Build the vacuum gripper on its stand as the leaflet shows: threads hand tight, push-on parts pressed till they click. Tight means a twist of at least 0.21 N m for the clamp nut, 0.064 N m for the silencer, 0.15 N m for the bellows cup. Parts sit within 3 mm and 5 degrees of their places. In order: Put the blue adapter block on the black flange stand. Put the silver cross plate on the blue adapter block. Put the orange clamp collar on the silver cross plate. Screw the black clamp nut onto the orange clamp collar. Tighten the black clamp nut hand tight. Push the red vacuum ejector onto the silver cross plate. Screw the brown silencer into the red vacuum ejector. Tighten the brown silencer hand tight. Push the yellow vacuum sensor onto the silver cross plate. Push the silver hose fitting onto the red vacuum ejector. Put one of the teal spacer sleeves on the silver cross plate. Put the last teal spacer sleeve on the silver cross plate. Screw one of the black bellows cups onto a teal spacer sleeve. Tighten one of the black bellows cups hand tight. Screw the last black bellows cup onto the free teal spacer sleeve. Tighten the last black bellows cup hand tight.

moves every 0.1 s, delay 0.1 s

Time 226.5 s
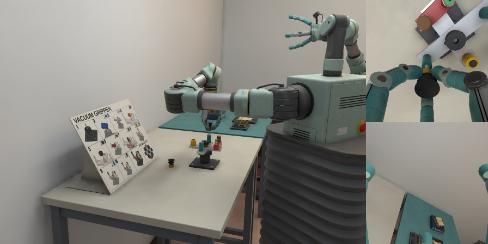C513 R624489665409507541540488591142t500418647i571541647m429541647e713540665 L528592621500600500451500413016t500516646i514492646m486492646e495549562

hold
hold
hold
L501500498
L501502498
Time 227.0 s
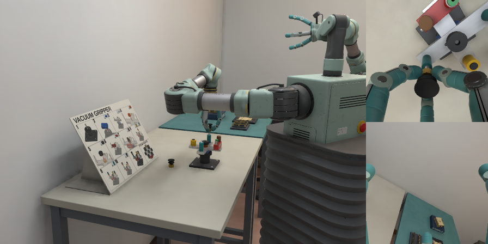C513 R624489665409507541540488591142t500418647i571541647m429541647e713540665 L528592621500600500453500412016t500516646i513492646m485492646e495550562

L501503498
L501503498
L501503498
L500503498
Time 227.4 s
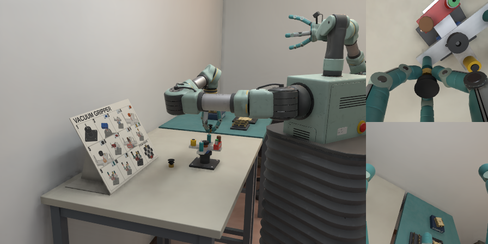C513 R624489665409507541540488591142t500418647i571541647m429541647e713540665 L529593621500600500453500412016t500516646i513492646m485492646e495551562

L500503499
L500502499
L500501499
hold
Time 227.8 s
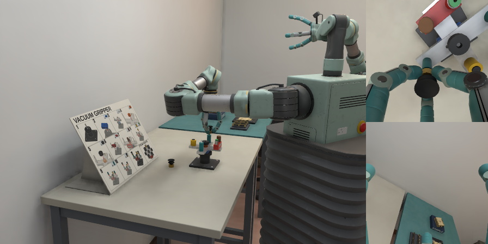C513 R624489665409507541540488591142t500418647i571541647m429541647e713540665 L529595621500600500453500412016t500516646i513492646m485492646e495552562

hold
hold
L500500499t500490495i487507493m514507493
L500502499t500489495i486508492m515508492
L500503499
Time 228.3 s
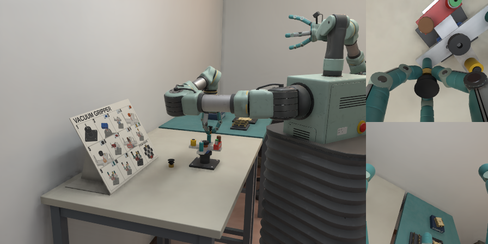C513 R624489665409507541540488591142t500418647i571541647m429541647e713540665 L529595621500600500453500412016t500515645i513492646m486492646e495552562

L500503498t500489495i485507492m515508492
hold
L500501499500504500500
L500501499500524500500
